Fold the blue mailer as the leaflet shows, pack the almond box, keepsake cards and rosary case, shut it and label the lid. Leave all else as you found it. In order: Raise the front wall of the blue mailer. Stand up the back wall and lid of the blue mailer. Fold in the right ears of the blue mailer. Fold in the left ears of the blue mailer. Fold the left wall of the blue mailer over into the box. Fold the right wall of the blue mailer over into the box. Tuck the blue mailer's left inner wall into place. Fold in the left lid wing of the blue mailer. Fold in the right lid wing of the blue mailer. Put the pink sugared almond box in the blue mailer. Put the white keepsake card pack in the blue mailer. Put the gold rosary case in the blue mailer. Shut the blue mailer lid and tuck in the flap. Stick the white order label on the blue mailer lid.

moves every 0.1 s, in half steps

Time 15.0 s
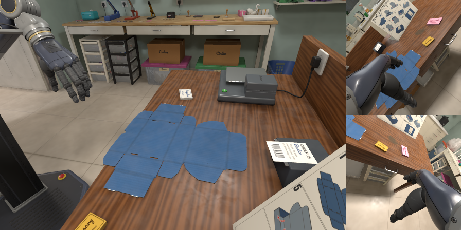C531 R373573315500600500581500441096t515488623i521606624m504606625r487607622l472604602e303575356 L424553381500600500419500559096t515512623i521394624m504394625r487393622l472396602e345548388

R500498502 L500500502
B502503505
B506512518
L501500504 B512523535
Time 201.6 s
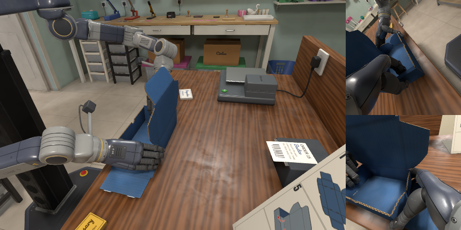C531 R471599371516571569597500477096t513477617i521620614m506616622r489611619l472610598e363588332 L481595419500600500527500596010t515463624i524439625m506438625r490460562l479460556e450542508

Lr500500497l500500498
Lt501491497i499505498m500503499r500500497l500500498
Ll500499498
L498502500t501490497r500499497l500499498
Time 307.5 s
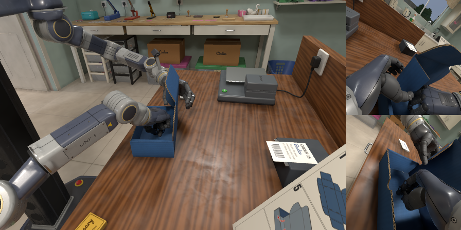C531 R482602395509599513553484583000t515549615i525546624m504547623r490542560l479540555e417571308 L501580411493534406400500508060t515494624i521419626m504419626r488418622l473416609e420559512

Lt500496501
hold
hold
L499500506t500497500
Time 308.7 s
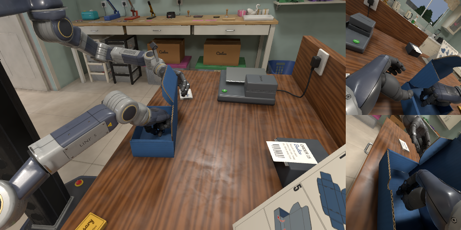C531 R482602395509599513553484583000t515549615i525546624m504547623r490542560l479540555e417571307 L497578435493534406400500507056t515490625i521419626m504419626r488418622l473416609e405562516

L472476588t500497500e450482519
L478480567
L488490530
hold
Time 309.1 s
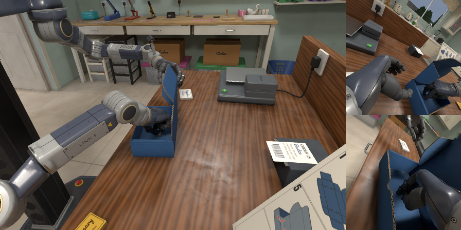C531 R482602395509599513553484583000t515549615i525546624m504547623r490542560l479540555e417571307 L494575447493534406400500507054t515488625i521419626m504419626r488418622l473416609e397559519

hold
hold
hold
R490480498e514484492 L491500492510508492500t500495500i500505500m500505500r500505500l500505500
R486440498 L482498485519516483500
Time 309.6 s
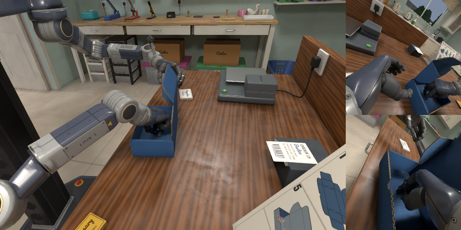C531 R481601395508599512553486583000t515549615i528551626m504547623r490542560l479540555e419570307 L493575447491537408401502510052t515487625i521420626m504420626r488419622l473417609e397559519

R486414489500498500500 L477494480524520482500i500505500m500505500r500505500l500504500
R478414478i499499500m501505502 L475494481524520482500t500496500i500505500m500505500r500505500l500504500
R475428459t494484504i498500500m501506503r500499506l500499505 L475496481522520480500t500496500i500506500m500505500r500505500l500504500
R476446443t494484504e478476462 L477496482522520480500t500496500i500506500m500506500r500505500l500504500
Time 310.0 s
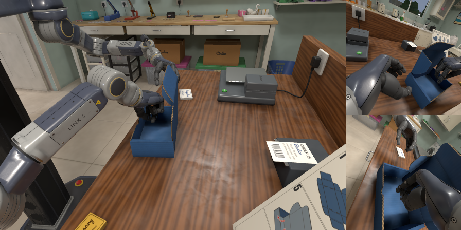C531 R477583390508599512553486584000t516546617i528553626m505548624r490541562l479539556e420564302 L488575443485554417405514526039t515481625i521428626m504427626r488426622l473424609e399556520

R477462433t494485504i498500500 L477496480522520482500t500495500i500506500m500506500r500505500l500505500
R479474427502502502500t499494502i500501501 L477496480522518482500t500495500i500506500m500506500r500505500l500505500e512474510
R484484432507506505500t501498502i500502501 L475496479522518482500t500494500i500506500m500506500r500506500l500505500
R490490441513510508500t502496502i499500500 L475498481524520482500t500494500i500506500m500506500r500506500l500505500
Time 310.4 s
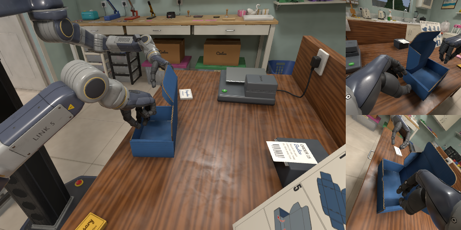C531 R473577376507599515555484582006t510531621i525551626m505553626r490541566l478539560e410563294 L483575439483570430412521543025t515475625i521436626m504435626r488433622l472430609e401551522

R498494455516512513500t503508499i498494498m500494497r500500499l501500499 L475498481524520482500t500494500i500506500m500506500r500506500l500505500
R506498467518516513500t504520493i496488495m499489493r500500497l501500497 L477496482522518482500t500494500i500506500m500506500r500506500l500505500
R511500474522518514500t505527489i495486493m499486491 L477496482522520482500t500494500i500506500m500506500r500506500l500505500
R511502475523518516500t503519492i497491495m500491494r500500497l501500497 L475498481522520482500t500494500i500506500m500506500r500506500l500505500
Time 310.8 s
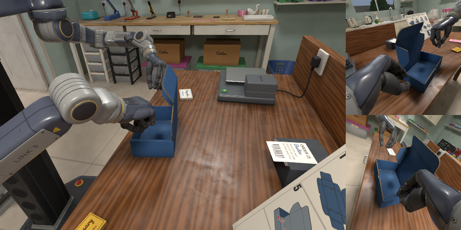C531 R474576368500596529566478572000t513541619i523544623m505546622r490541564l479539557e401568294 L478575436484583446424524560010t515468625i521443626m504442626r488441622l472436609e404546524

R510502477523518516500t502509497i498496498m500495498r500500497l501501497 L473498481522520482500t500494500i500507500m500506500r500506500l500505500
R512502478522518516500t501501500i499501501m499499500r500500497e479516506 L473498481522520482500t499494499m500505499r500506500l500506500e517466507
R512502478522520516500t500493504i500507503m500505503r500500504l499500504e481514505 L475498479522518482500t499494499l500506500
R510502477523520516500e478518508 L475498479522518482500t500497499l500506500
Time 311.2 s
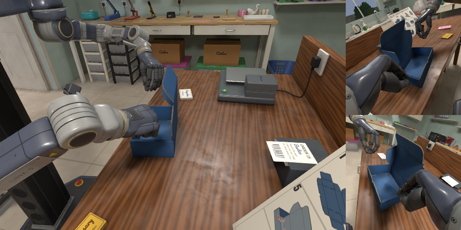C531 R476576363494589546578476557000t514540620i524547625m505548624r490540562l479539556e396572296 L473575432491592463437523574000t515461624i521449626m504449625r488448622l472443609e407539525

R510502477524518514500t500496503l500500504 L473498481522520482500t501492497i500505498m501502499
R510502477524518514500t500500501 L473498481522520482500t502482493i499511496m501505498
R510502477523520516500t500502500 L476500475519518483500t502480492i499512495m501506498
R510502477522520516500t501502500m500499500 L478500466517516485500t502490496i499507497m500502499
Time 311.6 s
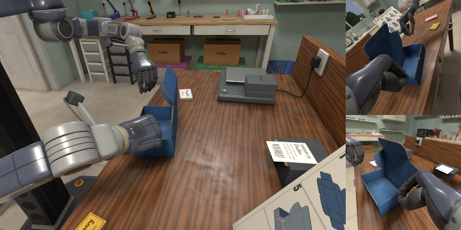C531 R479576359492577563588476540000t514536623i524550626m506552626r490541566l479539559e392576299 L468575428500598479452518586000t514457623i521449626m504451625r488449622l472447609e412532525

R510504477522518514500 L482502452514512488500t501500500i500503499m499500500
R510504477524518514500t501501501 L489504437510508492500i500502499e574468475
R510502479523520516500t501502501m501499499 L496506422505504495500
R510502479523520516500t501508498i498495498m500495497r500500499l500500499 L501508413502502498500m501500500
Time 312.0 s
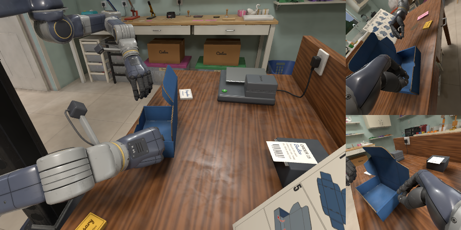C531 R481577354494563577596482523000t515538624i524550626m506551625r490541566l479539560e388580303 L465576415506599487460514590000t515459624i521449626m503450625r488449622l472447609e428526519

R508504479524518514500t502519492i497490495m499490494r500500497l500500497 L513512417
R508504479522518514500t504527486i496486493m499487492 L524516425
R508502479522518516500t503518492i497491496m500492496r500500497l501501497e486506510 L537524444e557514445
R507502481523518516500t502507497i500495498m501497499r500500497l501501498e486506512 L546534461
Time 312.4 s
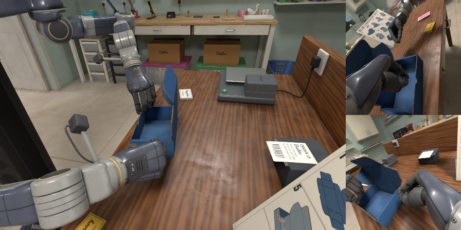C531 R484577350499548588599490506000t514543622i521550625m505547623r490540563l479540556e385583306 L471580398505599488460513591000t515459624i521449626m505450625r488449622l472447609e445528505

R509504481524520514500t501498500i503498500m500501501r500500497l501501498e487512516 L546544480
R507504483522518514500t500496500i501500500m499502501r500500497l500500498 L540554495
R504500491513510508500l500500498 L526558503
R500498498504504503500r499501499 L516558503
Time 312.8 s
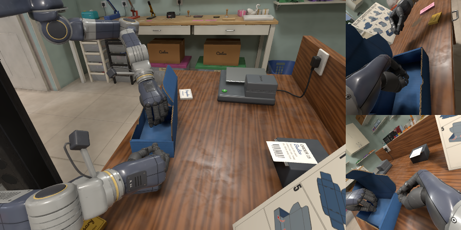C531 R486577347507534594600500493000t515538623i523547625m505549625r490540559l479540554e382585310 L480592395505599488460513591000t515459624i521449626m505450625r488449622l472447609e448535501

Rl500500501 L509552504e499524492
Rr500501501 L506546503
Rt501502500m500499500 L502540502
Rr500500501 L500536502
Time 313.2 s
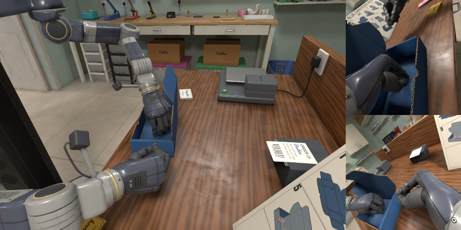C531 R486577347507534594600500492000t514538623i523547624m505549625r490541560l478540554e382585310 L481602396506599487460514591000t515458623i521448626m505450625r488449622l472447609e447540500

L499528504t501494498i499505498m500502499
Ri501502501 L500528502t502484493i499512495m500505497
Lt504475487i498518492m500508496
Ri500501500m501500499
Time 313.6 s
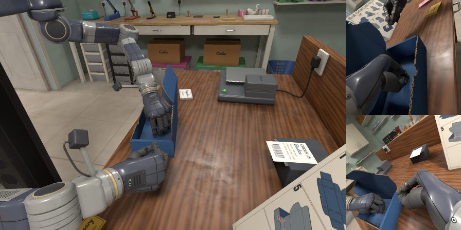C531 R485577347507534594600500493000t515538623i524548625m505549625r490541560l478540554e382585310 L481602396506599486460515590000t514455622i522450625m504451624r488449622l472447609e447541500

Rt501506499i499498499m500497498
Rt502517494i497492496m500492495 Lt505476488
R500498502t502510497i499495498m500495498r500501497l500501498
R500498502t501500500i500499500m499500500
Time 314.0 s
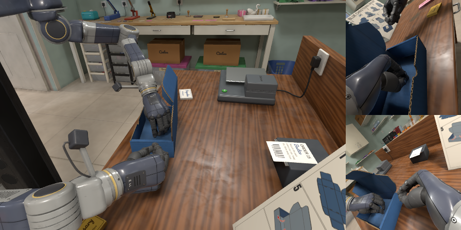C531 R485577347507534594600500493000t515541623i523548625m507548624r490541559l478541554e382585310 L481602395506599486460516590000t513454622i521451625m504452624r488449622l472447609e447541500

Rt500499500i500501500l500501498
Rt500499500r500500501l501500500
Ri500499499l501499501
Rm501500500r500500502l501499502
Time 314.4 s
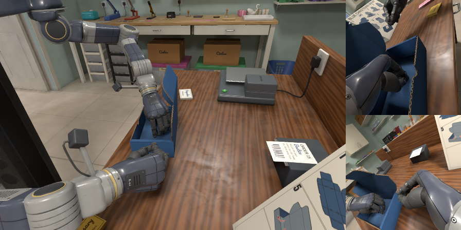C531 R485577347507534594600500492000t515538623i523547625m505549624r490542559l479541553e382585310 L481602395506599486460516590000t513454622i521451625m504452624r488449622l472447609e447541500

Rt501500500i501504501
Rt500491503i505520505m501509503r500498504l501499501
Rt500473504i503538505m501522505r500497527l502495513
Rt500462502i501547501m499540504r497522555l501503538
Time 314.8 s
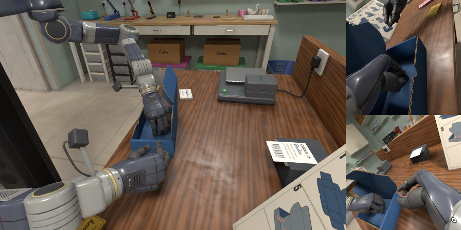C531 R485577347507534594600500493020t515527626i527566629m507559628r491538568l480538558e382585310 L481602395506599486460516590000t513454622i521451625m504452624r488449622l472447609e447541500

Rt501463497i496534497m497546498r496554555l496534551
Rt501476496i496521496r497561531l494567532
Rt500487497i496512497r500539506l494555509
Rm500506498l495526496 Lt505478488i499514493
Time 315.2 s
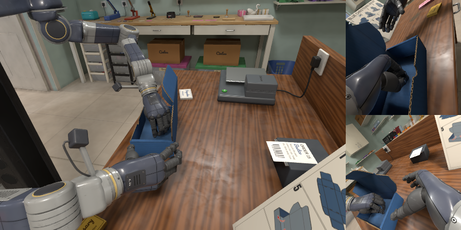C531 R485577347507534594600500493096t515490624i522603625m504604626r487598623l474594607e382585310 L481602395506599486460516590000t513454622i521451625m504452624r488449622l472447609e447541500

Ri499503499r501509498l498510495 Lm500505498
R516502501t500510501i500494500m500494499r500496499l499495502
R554508504t500511501i500488500m500488500r500490499l500489504 Lm501505497
R586514509t500514500i500487500m500487500r500489500l500488504 Lt507477488
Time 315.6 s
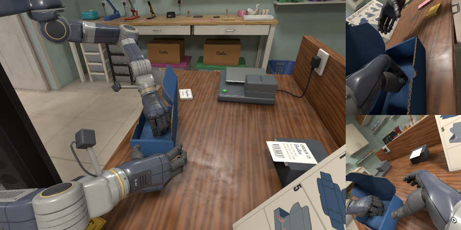C531 R490577347507534594600500493086t515497624i521596625m504599625r487597622l473591608e387583308 L481602395506599486460516590000t511455621i517450625m502452624r488449622l472447609e447541499

R591512516500502500500t500512500i500488500m500487501r500488500l500494501
R577508522t500513500i500487500m500488500r500488500l499500499e563476489 Lt507476488i502515493m502506497
R556506530t500507500i500495500m500488500r500490500
R534504537t500505500i500495500m500495500l499503498
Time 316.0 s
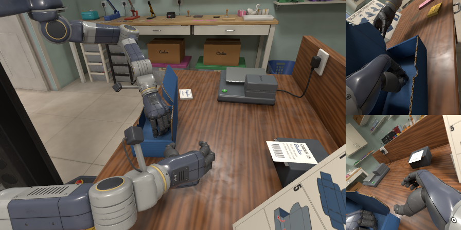C531 R507580352507534594600500493056t515511624i521582625m504583625r487582622l473583611e401578305 L482602395506599485460516590000t512454621i521451625m503451624r488449622l472447609e447541500

R509500538t500501500i500499500m500501500l499501498 Lt506477489
R487498536t500508500i500494500m500499500l499499498 Lt506478489
R473500528t500501500i500499500m500499500l499502498
R464502520t500507500i500496500m500496500l500500499 Li498515493
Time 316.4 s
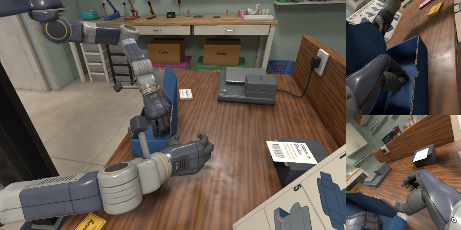C531 R506580359508534594600500492048t515516624i521578625m504581625r488580622l472582609e400580307 L482602395506599485460516590000t513453621i521451625m503451624r488449622l472447609e447541500

R460504517t500497500i500501500m500498500
R460506521e466514508
R464504530t501494500i500502500
R473502538t501493500
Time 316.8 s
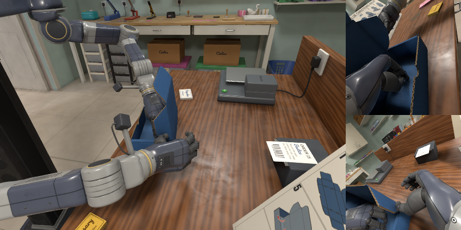C531 R498580363509534594600500491045t514519624i521579625m504579625r488580622l473582609e393584310 L482602395506599486460516590000t513453622i521451625m503451624r488449622l472447609e447541500

R482502544t502492501
R493500548
R506496548t503493501
R511496539
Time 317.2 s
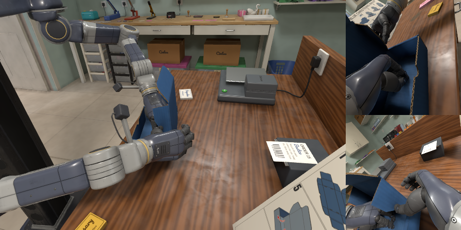C531 R497580372508534594600500492053t514511625i521579625m504579625r488580622l473582609e393585312 L482602395506599485460516590000t513453621i521451625m503451624r488449622l472447609e447541500

R508498522t502499500
Rt502501500 Lt505483492i498512495m501505498
Rt502503500 Lt503492496i499507497m500502499
Rt502504500 Lt503496498i500504498m500501500
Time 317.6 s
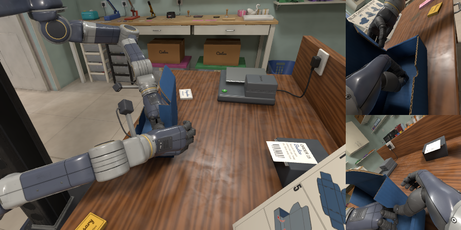C531 R498580375508534594600500492054t515510625i521579625m504579625r488580622l473582609e395585312 L481602395506599486460516590000t512454622i520451625m503450624r488449622l472447609e447541500

Rt500499500i500495500m500495500r500495500l500494500 Lt505484492i500511495m501505498
R500500502t500499500 Lt506476489i498515493m501507497
R499500504i500495500m500495500r500495500l500494500
R499500506i500495500m500495500r500495500l500494500 Lt505478489m501506497
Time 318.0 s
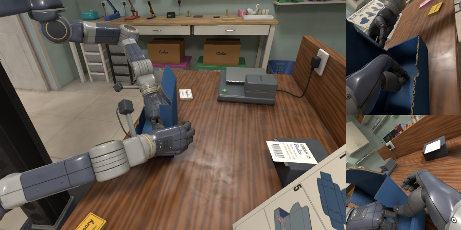C531 R498580375508534594600500492050t515509625i521574625m504574625r488575622l473576609e395585312 L482602395507599486460516590000t513452621i522452625m503451624r488449622l472447609e447541500

R499500506i500495500m500495500r500495500l500494500
R499500506t500501500i500495500m500495500r500495500l500495500
Ri500495500m500495500r500495500l500495500
R499500504i500495500m500495500r500495500l500495500
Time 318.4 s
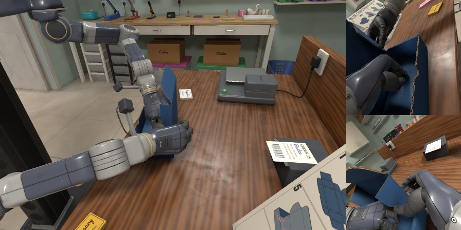C531 R498580376508534594600500492043t514509624i521568625m504568625r488569622l473569609e395585312 L482602395507599486460516590000t513451621i522452625m503451624r488449622l472447609e447541500

R499500506500502500500i500495500m500495500r500495500l500495500
R497500506i500495500m500495500r500495500l500495500 Lt504485492i498510495m501505498
R497500504i500495500m500495500r500495500l500496500 Lt502494496i499506498m500502500
R499500506i500495500m500495500r500495500l500496500 Lt501502499i500501500m500500501
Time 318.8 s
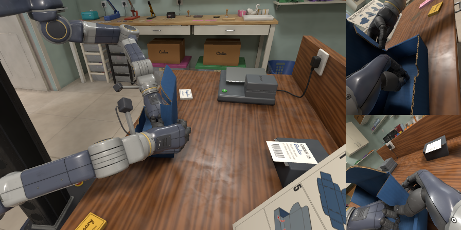C531 R498580377508534594600500491037t514509624i521561625m504561625r488562622l472562609e394585313 L482602395507599486460516590000t513453621i523452625m503451624r488449622l472447609e447541500

Ri500495500m500495500r500494500l500496500 Lt500506501i500498501m500498502
Ri500494500m500495500r500494500l500496500 Lm500498502
R502500502i500494500m500495500r500494500l500495500 Lt501495498i499502499m500501500
R504500501i500494500m500495500r500494500l500495500 Lt503484493i499508496m500504499
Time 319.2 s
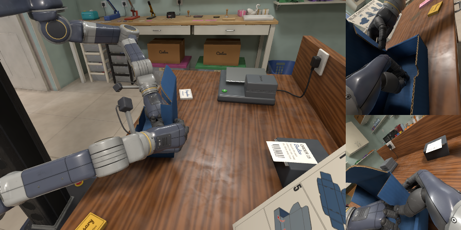C531 R498580377508534594600500491030t514509624i521554626m504555626r487555622l472557609e395585313 L482602395507599486460516590000t513456621i522452625m503451624r488449622l472447609e447541500

Rt501510499i500498499m500500499r500494500l500495500 Lt504476488i498513493m501506497
R502500500t501515499i500497498m500500499 Lt504478489i497512494
Rt501515499i500497497r500497499 Lt505479490i499512494
Rt501514499i500494498m500495500r501495498l501497500
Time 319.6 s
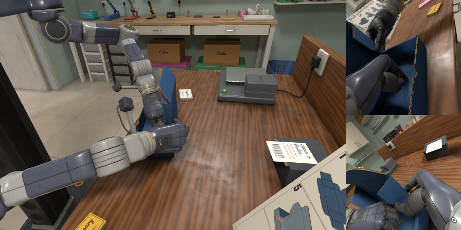C531 R498580377508534594600500491019t515518624i521550626m504554625r487550622l472552609e395585313 L481602395507599486460516590000t510453620i517453624m503450624r488449622l472447609e447541499

Rt501512499i499493497m500494499 Lt508479490i502513494m502508497
Rt500511498i499492497m500494499 Lt508479490
Rt500512498i499491496m500496499r501495498l500499500 Lt507481490i502511495m501507498
Rt500511498i500491497m500496500 Lt504490494i501506497m500504499
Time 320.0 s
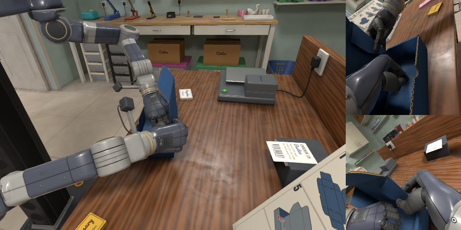C531 R498580377508534594600500491004t515527623i520546624m504548624r488548621l473549609e395585313 L482602395507599486460516590000t512452621i520454624m503450624r488449622l472447609e447541499

Rt500511498m500495499r501496498 Lt503498498i502501500m500501500
Rt500513497i499492496r501495498 Lt502507501i503496502m500499502
Rt500515496i498492496m500495497 Lm500498502
Rt501517496i498492496r501495497 Lt500505501i502495502
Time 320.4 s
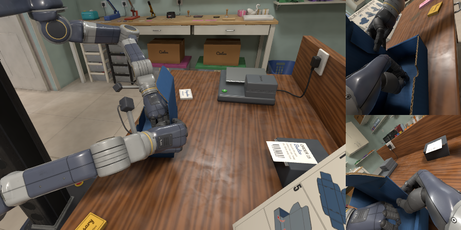C531 R498580377508534594600500491003t515528624i522545624m504546625r488547621l472549609e395585313 L482602395507599486460516590000t512455620i522454624m503450624r488449622l472447609e447541499

Ri498491496m501495497 Lm499498503
Rt501518495m502494497 Lt500504501
Rt501519494i495490495 Li502494502m499497503
Rt501521493m501493496
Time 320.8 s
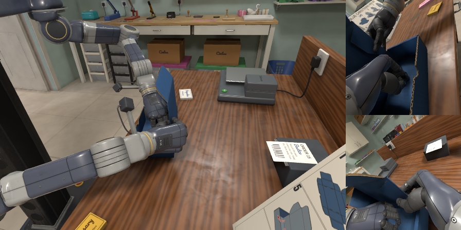C531 R498580377508534594600500491002t515528624i524544624m505546625r488547621l472549609e395585313 L482602395507599486460516590000t512456620i522454624m503451624r488449622l472447609e447541499

hold
Rt502523493i495489495m499493496 Lt499504501
Rt502524492 Li502494502
Rt502525492i496488494 Lm499496503
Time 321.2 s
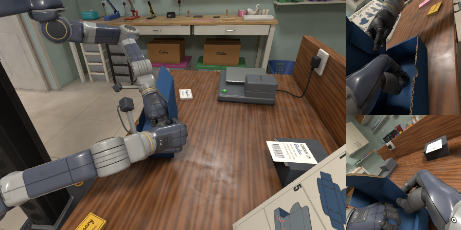C531 R498580377508534594600500491002t515528624i521544624m506546625r488547621l472549609e395585313 L482602395507599486460516590000t512456620i523454624m503451624r488449622l472447609e447541499

Rt503526491m499492495r501494497 Lt499504501
Rt503527490i498487493
hold
Rt504528489i498486493m500490494
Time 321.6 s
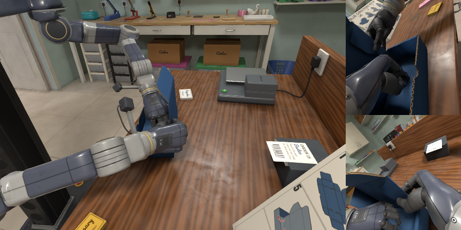C531 R498580377508534594600500491002t515529624i521545624m505546625r488547621l472549609e395585313 L482602395507599486460516590000t512457620i523453624m503451624r488449622l472447609e447541499

Lt500504501
hold
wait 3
Lt501498500i501496501m499498502
Lt503486496i500503499m500501501
